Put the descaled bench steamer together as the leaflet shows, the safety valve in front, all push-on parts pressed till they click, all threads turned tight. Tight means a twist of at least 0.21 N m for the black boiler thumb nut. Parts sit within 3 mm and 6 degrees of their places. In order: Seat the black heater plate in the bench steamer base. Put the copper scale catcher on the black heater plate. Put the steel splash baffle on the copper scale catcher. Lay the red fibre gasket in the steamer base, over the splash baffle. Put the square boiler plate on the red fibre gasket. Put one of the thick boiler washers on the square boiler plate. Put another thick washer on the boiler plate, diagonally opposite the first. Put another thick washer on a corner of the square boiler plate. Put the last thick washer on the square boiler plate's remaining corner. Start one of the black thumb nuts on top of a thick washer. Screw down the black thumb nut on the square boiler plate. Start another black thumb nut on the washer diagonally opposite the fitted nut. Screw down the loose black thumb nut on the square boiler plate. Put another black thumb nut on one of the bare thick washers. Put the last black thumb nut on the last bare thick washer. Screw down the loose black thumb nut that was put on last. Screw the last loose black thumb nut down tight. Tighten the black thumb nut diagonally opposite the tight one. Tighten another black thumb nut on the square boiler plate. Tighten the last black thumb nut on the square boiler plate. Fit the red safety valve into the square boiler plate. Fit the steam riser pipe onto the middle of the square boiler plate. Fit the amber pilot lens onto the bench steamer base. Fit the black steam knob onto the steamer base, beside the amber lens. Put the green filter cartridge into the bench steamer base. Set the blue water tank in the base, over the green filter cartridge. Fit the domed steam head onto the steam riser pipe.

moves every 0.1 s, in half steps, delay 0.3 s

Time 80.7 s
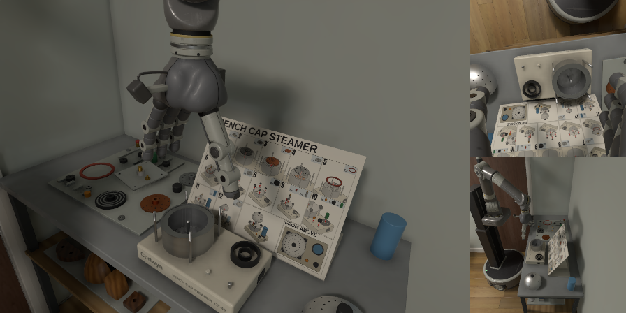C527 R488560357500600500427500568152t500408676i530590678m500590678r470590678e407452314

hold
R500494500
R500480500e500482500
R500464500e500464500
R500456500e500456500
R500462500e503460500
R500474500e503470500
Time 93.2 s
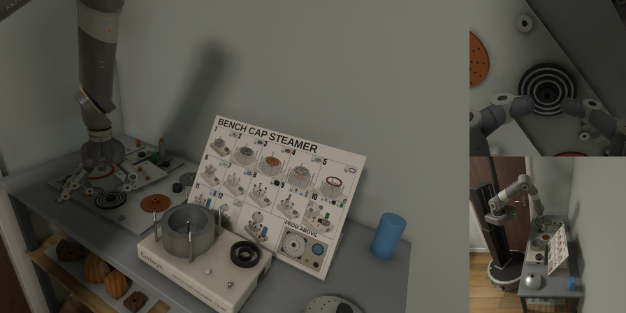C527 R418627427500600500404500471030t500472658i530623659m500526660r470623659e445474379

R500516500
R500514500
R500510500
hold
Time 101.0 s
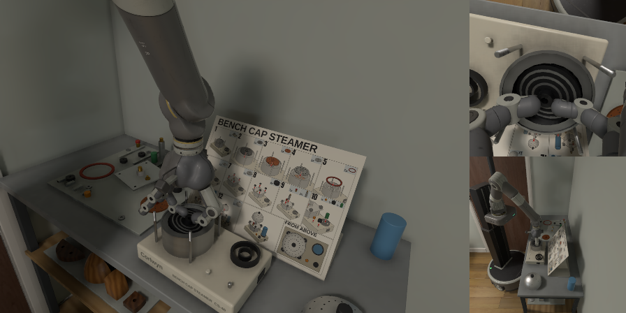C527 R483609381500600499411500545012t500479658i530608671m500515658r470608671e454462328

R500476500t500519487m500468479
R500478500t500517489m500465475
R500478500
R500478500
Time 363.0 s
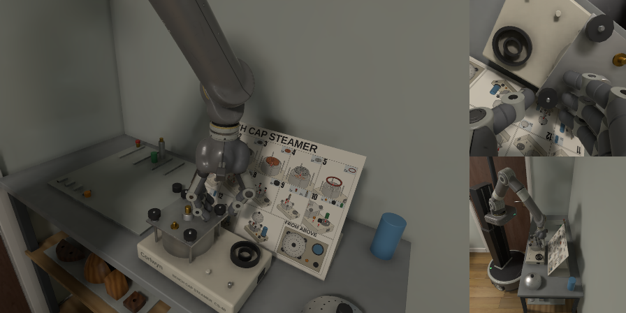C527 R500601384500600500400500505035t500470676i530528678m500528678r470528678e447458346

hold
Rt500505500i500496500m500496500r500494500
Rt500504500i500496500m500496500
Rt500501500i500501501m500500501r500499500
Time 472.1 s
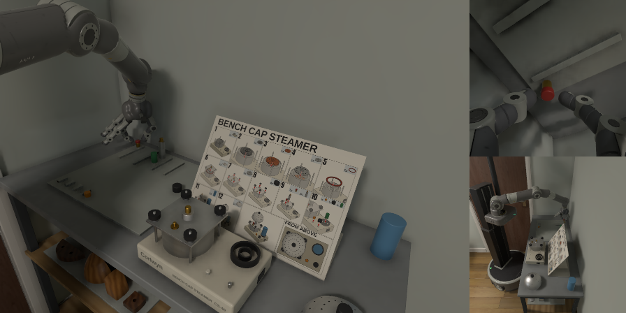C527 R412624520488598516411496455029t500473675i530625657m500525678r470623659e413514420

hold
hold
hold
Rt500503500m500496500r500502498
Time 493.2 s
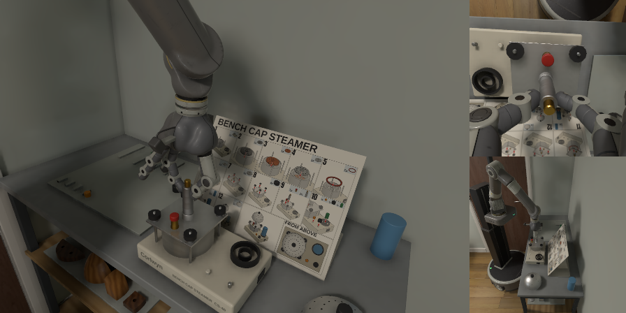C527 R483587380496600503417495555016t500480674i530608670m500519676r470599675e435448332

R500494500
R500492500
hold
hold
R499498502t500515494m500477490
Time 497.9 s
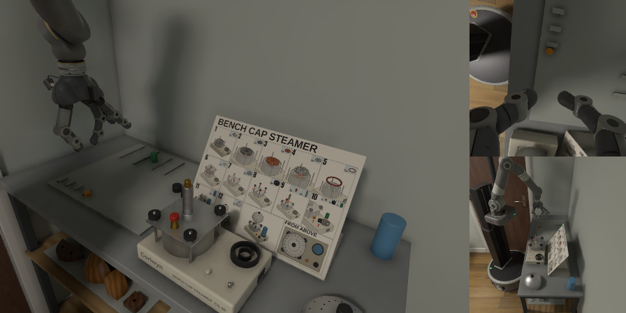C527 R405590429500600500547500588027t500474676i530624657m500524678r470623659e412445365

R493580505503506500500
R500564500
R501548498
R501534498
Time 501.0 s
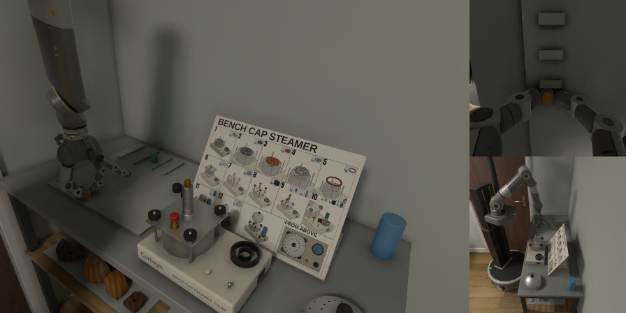C527 R399628432500600500556500583015t500480676i530624657m500518678r470622659e411467396

R500496500t500518492i500492506m500473487r500492506
R500490500i500492506r500491507
R500486500i500492506m500473487r500492506
R500482500i500492505r500492505
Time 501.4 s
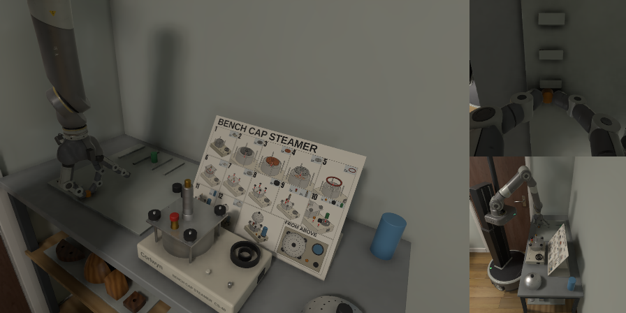C527 R399628432500600500556500583011t500482675i530620661m500516678r470620661e411467396

R500480500i500492505r500495503
R501476498i500492505r500496503
R500480500i500492505r500494503
Ri500492504r500496502
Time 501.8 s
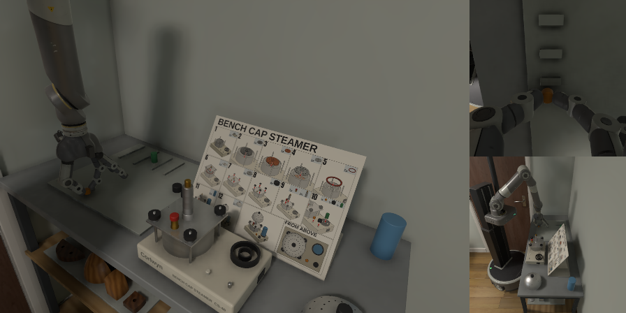C527 R399624432500600500556500583010t500482675i530609669m500516678r470608670e412464393

R500500500498500499500i500494503r500502499
Ri500495502
hold
R500488500
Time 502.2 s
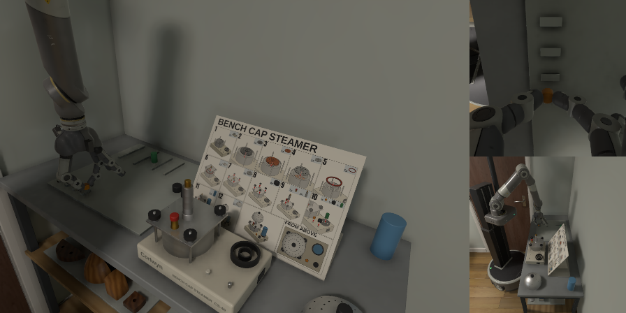C527 R399621432500600500556500583010t500482675i530599674m500516678r470599676e412463392

R500468500
R500450500
R500438497
R501424498
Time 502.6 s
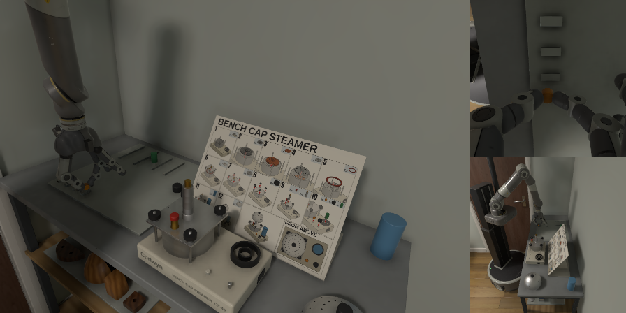C527 R399620432500600500556500583010t500482675i530596676m500516678r470606672e412461389

R500408500
R501394498e496452419
R503386497499502502500
R512392492499510502500
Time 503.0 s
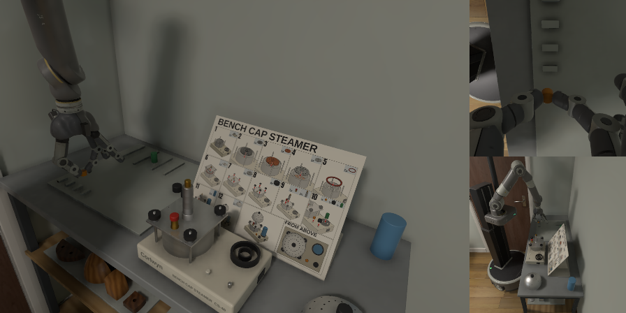C527 R399604432500600500556500583010t500482675i530595676m500516678r470606672e411451376

R523408483499522502500
R536424473499534502500
R547436464499546502500
R556442456499556502500
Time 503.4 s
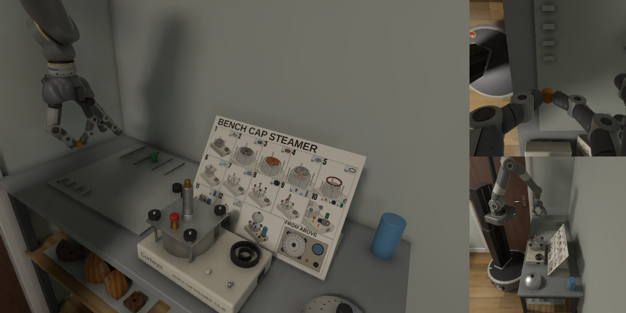C527 R401581430500600501560499580010t500482675i530595676m500516678r470606671e405441358

R564448450497562500500
R571452445497566500500
R574458442499568502500
R575466441500570500500
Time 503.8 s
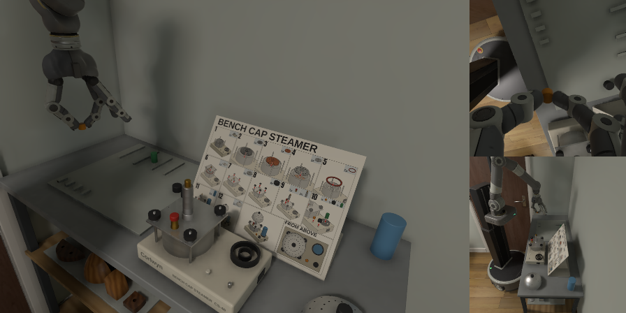C527 R412567421500600501585500552010t500482675i530595676m500516678r470606671e396436343

R575472441498572499500
R577476442497572500500
R577480442497572500500
R578484441498572499500
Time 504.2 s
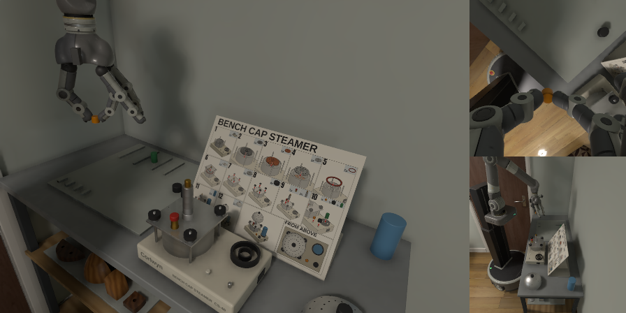C527 R428558409500600501600500502010t500482675i530595676m500516678r470606671e388434335

R576490439498572499500
R575494441497572500500
R577498442497572500500
R578502441498572499500
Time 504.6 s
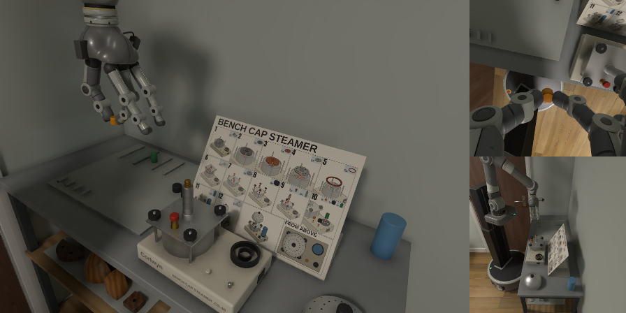C527 R444554396500600501586501449010t500482675i530595676m500516678r470606671e387434333

R576508439498572499500
R575514441498572499500
R577522442498572499500
R574530442498570499500
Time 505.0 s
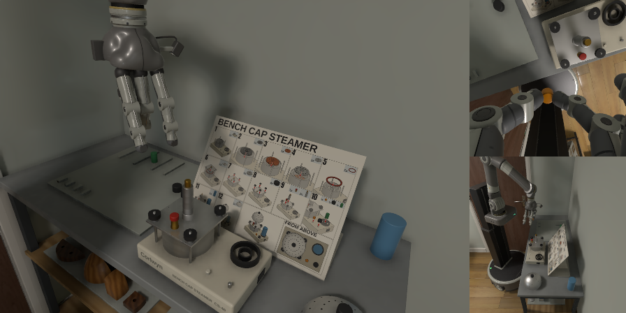C527 R461554382499600500546501411010t500482675i530595676m500516678r470606671e393435333

R574538442500568497500
R568548445500566497500
R563556452498560499500
R555568458498552499500
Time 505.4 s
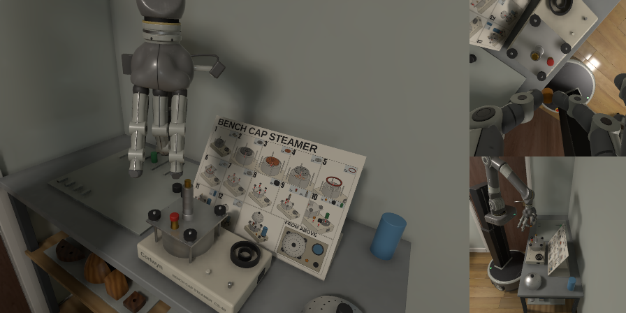C527 R478559369499600500492500400010t500482675i530595676m500516678r470606671e405436334

R548580463500544497500
R536590470500536497500e574530506
R525602480500526497500e577536509
R515606489500514497500e576542513
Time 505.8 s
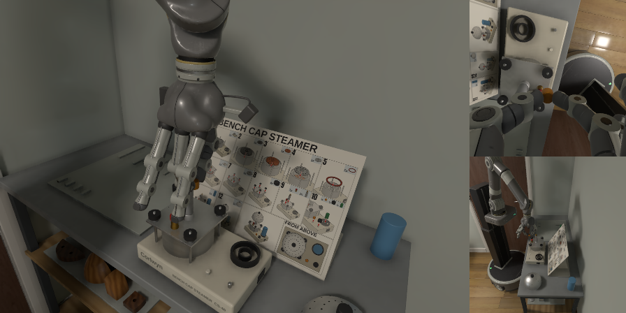C527 R491573359499600500450500413010t500482675i530595676m500516678r470606671e421441336

R505604497e569544515
R500592503500500497500e561542516
R497576503
R497562503
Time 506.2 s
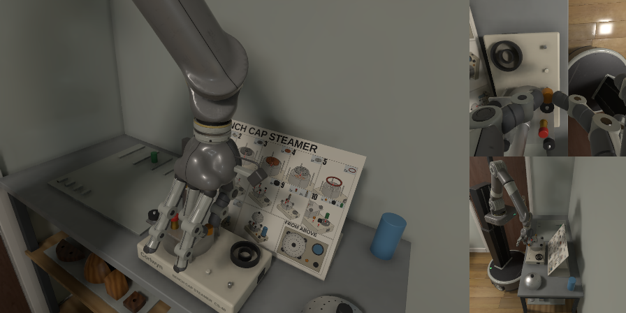C527 R496595354499600500436499423010t500482675i530595676m500516678r470606671e438451338

R499548502
R499530502
hold
hold
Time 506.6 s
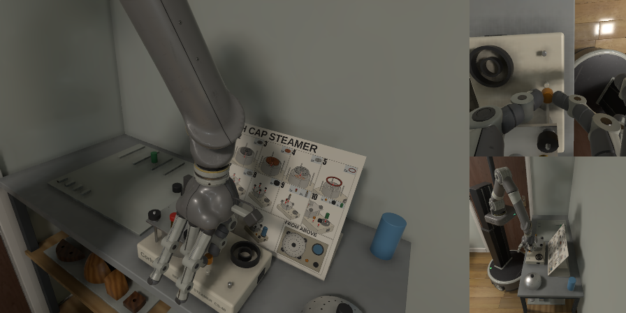C527 R496611354499600500436500423010t500482675i530595676m500516678r470606671e448458341

hold
R500500500
R500502500
R502506501
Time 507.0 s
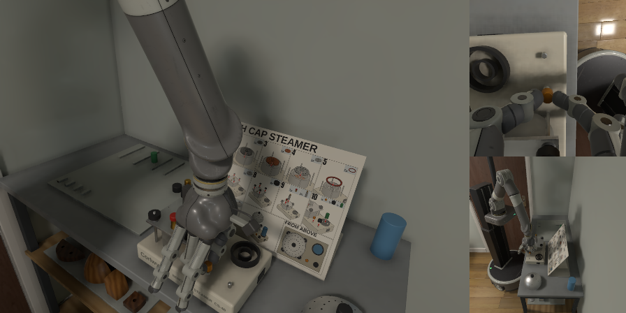C527 R496614355500600500436500423010t500482675i530595676m500516678r470606671e449459342

R502510501
R500514500
R500516500
R499516502
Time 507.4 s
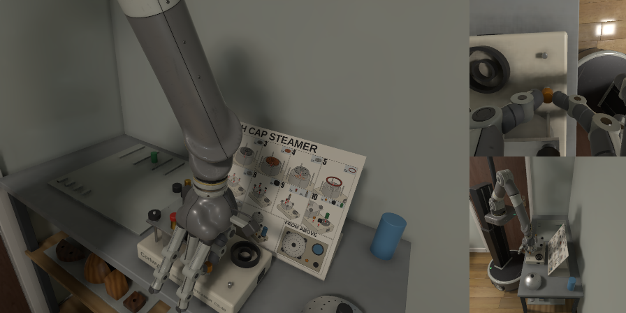C527 R496615355500600500436500423010t500482675i530595676m500516678r470606671e450460342

R500514500
R500510500
R500510500
hold
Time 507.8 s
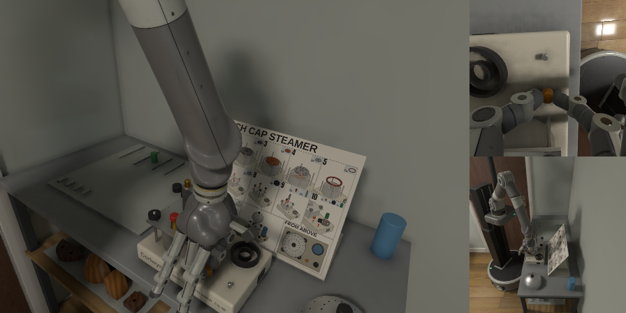C527 R496618355500600500436500423010t500482675i530595676m500516677r470606671e451461343

Rt500518493i500499501m500471486
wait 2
R498504499
R498500499
R500498500t500517493m500473487
R500498500
R500496500
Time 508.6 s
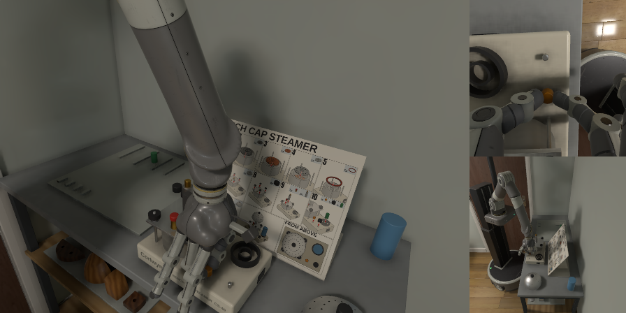C527 R496618355500600500436500423010t500482675i530595677m500515677r470606671e451461343

Rt500517493m500474488
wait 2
R500498500t500508497m500487495r500501499
R500502500t500501500m500499500r500501500
Rt500499500m500501500r500501500
Rt500497500m500502500
Rt500496499m500503499
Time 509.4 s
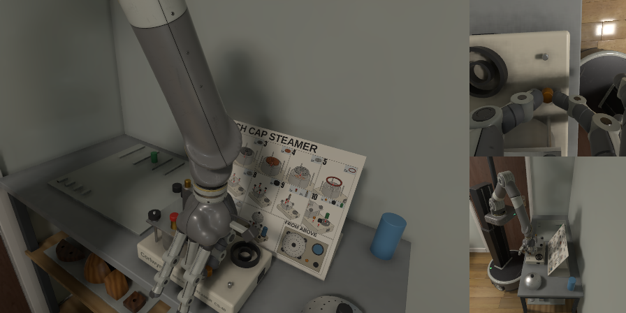C527 R496618355500600500436500423011t500481676i530595677m500516678r470605672e451461343

Rt500492500i500509496m500508500r500505497
Rt500486500i500517491m500514500r500507495
R500496500t500489500i500521487m500511500r500513490
R500482500i500517488r500513490
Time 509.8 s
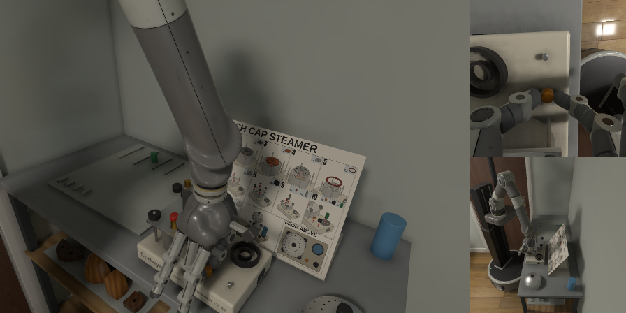C527 R496618355500600500436500423018t500478675i530595677m500519678r470606672e451461343

R500464500i500513490m500502500r500510492
R498444499t500499500i500508493r500506495
R498430499i500505496r500503497e456462483
R500416500e446456480
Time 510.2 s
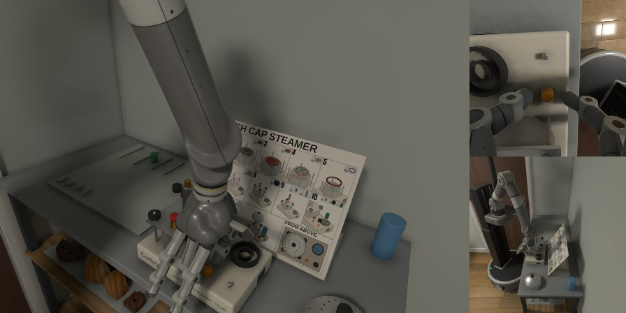C527 R496615355500600500436500423041t500466676i530618663m500531678r470620661e449459342

R498402499r500502498e433454482
R487390499r500504496e421450482
R476384500e409450480
R459386502
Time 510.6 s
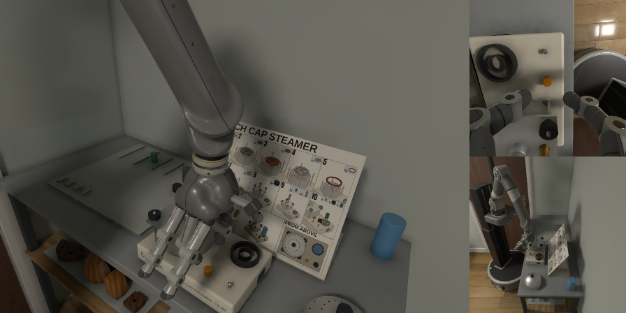C527 R496599355501600500436501423042t500466676i530624657m500531678r470621660e436449339

R442394506
R427404514
R419414520500498503500
R425432525499486504500
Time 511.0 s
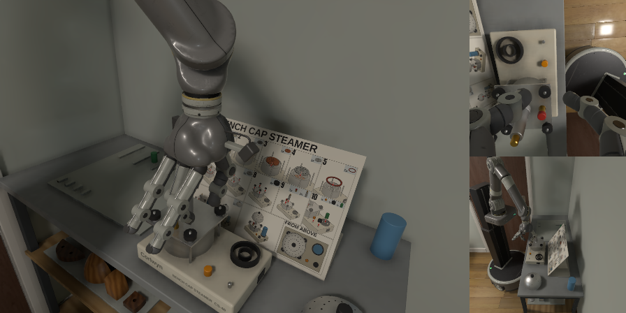C527 R489574355501600500436501423042t500466676i530624657m500531678r470622660e413438334

R437452527497474503500
R451468529499460502500
R457474529500448503500
R460480531499436504500
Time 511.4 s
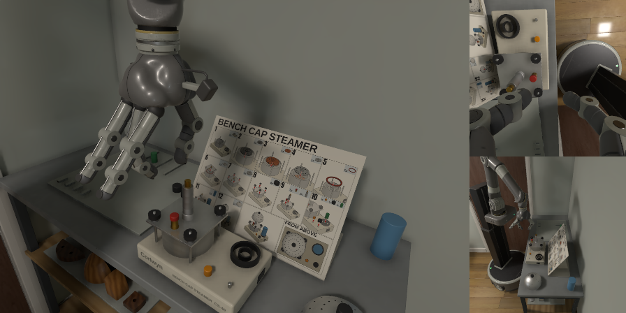C527 R473556360501600500442501419042t500466676i530624657m500531678r470622660e392434331

R463484534497426503500
R467486538499420502500
R470488538499418502500
R474494539499418502500
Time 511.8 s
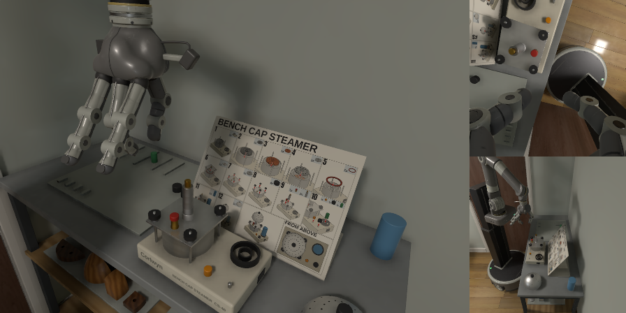C527 R463551366500600499481499402042t500466676i530624657m500531678r470622660e385434329

R479496540502418501500
R482498540502418501500
R482500540500418500500
R485502542500418500500
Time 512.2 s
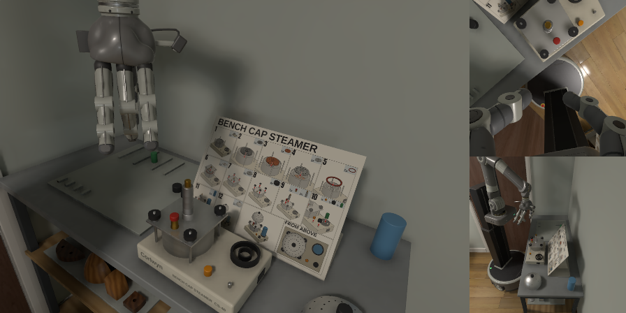C527 R457549375501600498543498410042t500466676i530624657m500531678r470622660e383434328

R488504545500418500500
R489508546500418500500
R492510549501418498500
R495512551501418498500
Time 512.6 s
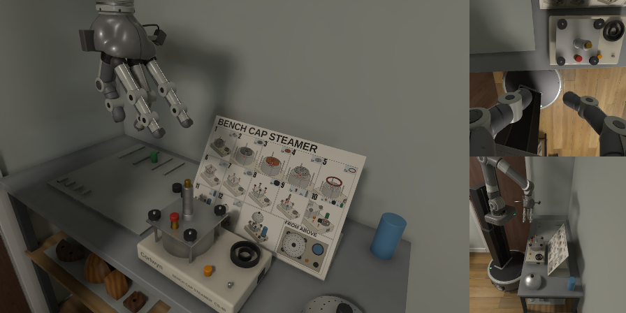C527 R454549384502600499588498453042t500466676i530624657m500531678r470622660e385434330

R497514556500418500500
R500518561501422498500
R503522564501430498500
R506526563503440500500
